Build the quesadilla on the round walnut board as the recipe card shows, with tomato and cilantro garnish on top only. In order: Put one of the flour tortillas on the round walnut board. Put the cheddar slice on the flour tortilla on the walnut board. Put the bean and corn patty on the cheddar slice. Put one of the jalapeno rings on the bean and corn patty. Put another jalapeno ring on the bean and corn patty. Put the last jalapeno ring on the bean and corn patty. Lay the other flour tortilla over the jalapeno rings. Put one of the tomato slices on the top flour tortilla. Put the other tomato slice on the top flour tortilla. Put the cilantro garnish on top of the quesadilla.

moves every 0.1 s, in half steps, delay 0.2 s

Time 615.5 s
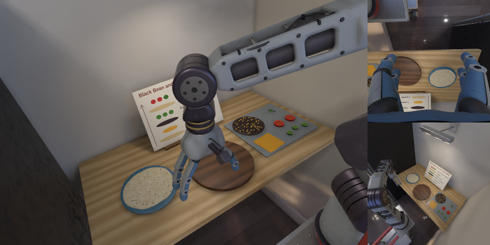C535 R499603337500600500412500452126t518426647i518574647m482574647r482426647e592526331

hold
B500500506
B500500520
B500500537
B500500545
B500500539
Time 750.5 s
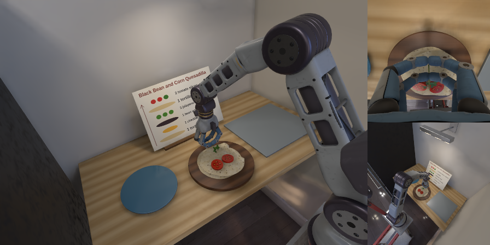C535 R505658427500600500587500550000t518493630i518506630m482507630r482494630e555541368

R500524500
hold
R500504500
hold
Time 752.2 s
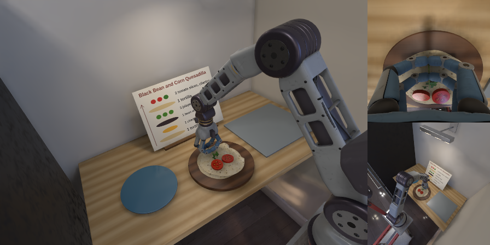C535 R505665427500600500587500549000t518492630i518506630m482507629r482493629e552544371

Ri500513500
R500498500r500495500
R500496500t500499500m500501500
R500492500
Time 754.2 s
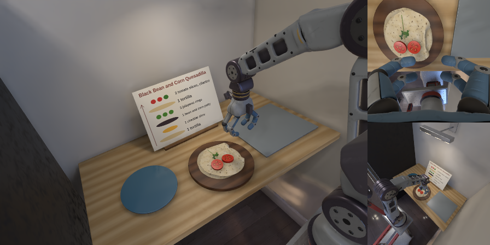C535 R541631413499600500587500549046t518469631i518531631m482531631r482469631e583527338

hold
hold
hold
hold
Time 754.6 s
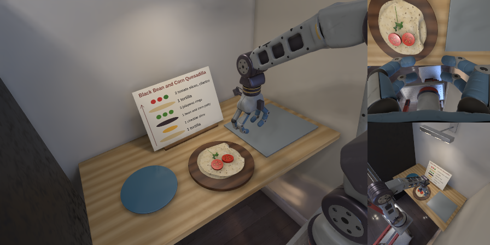C535 R545628412500600500587500549046t518469631i518531631m482531631r482469631e585527336

hold
hold
hold
hold
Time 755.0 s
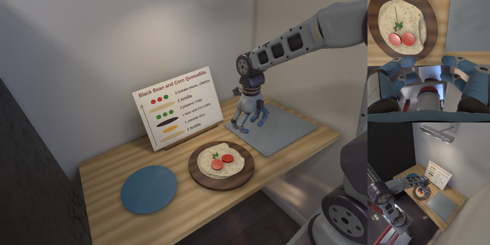C535 R545629412500600500587500549046t518469631i518531631m482531631r482469631e584527336

hold
hold
hold
hold
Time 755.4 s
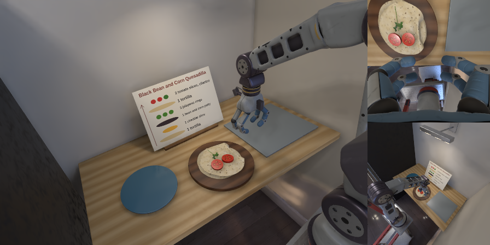C535 R545629412500600500587500549046t518469631i518531631m482531631r482469631e584527336

done
